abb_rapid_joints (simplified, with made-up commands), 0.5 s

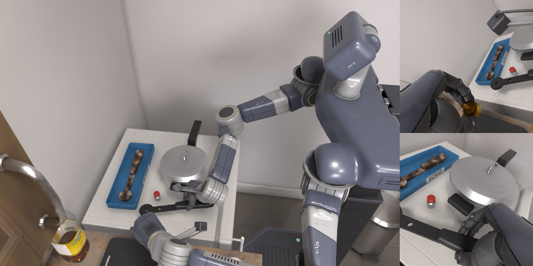R joints -26 73 -84 57 45 -111 162, 470 121 953, 30 14 -94, 22 -97 -7, 24, tips 14 27 124, 24 64 126, 6 67 125, -10 43 56, -22 41 51. L joints 76 81 -85 85 120 -52 -50, 539 313 1071, 22 -22 -95, -68 67 -31, 20, tips 15 -29 124, 24 -65 125, 6 -62 125, -10 -42 56, -22 -42 51. Torso joints 638. Base. Camera 312 736 1894, 13 -72 -68, -99 -15 -2
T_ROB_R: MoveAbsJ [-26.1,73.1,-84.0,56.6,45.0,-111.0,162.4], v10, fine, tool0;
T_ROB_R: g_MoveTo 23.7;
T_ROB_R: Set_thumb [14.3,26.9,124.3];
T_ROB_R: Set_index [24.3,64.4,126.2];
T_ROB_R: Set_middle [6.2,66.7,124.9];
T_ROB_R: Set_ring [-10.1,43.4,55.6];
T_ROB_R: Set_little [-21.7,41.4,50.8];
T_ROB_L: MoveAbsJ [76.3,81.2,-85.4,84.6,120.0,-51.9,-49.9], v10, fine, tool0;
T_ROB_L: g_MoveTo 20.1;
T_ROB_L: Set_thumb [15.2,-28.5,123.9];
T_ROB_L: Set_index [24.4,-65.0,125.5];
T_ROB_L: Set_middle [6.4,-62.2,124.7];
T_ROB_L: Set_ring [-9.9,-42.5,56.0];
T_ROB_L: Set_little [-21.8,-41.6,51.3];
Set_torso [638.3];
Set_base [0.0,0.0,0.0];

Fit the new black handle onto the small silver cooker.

T_ROB_R: MoveAbsJ [-11.1,78.4,-86.4,80.2,44.9,-109.7,147.7], v200, fine, tool0;
T_ROB_R: g_MoveTo 9.0;
T_ROB_R: Set_thumb [18.2,55.9,114.3];
T_ROB_R: Set_index [20.9,47.6,119.9];
T_ROB_R: Set_middle [5.7,54.6,120.5];
T_ROB_R: Set_ring [-10.3,43.7,55.3];
T_ROB_R: Set_little [-21.3,41.4,50.8];
T_ROB_L: MoveAbsJ [76.4,81.4,-85.3,84.6,120.1,-52.0,-49.8], v10, fine, tool0;
T_ROB_L: g_MoveTo 5.1;
T_ROB_L: Set_thumb [17.1,-45.4,119.0];
T_ROB_L: Set_index [22.2,-54.9,122.7];
T_ROB_L: Set_middle [6.2,-57.3,122.2];
T_ROB_L: Set_ring [-10.0,-42.7,55.7];
T_ROB_L: Set_little [-21.1,-40.7,51.6];
Set_torso [637.2];
Set_base [0.1,0.0,0.0];
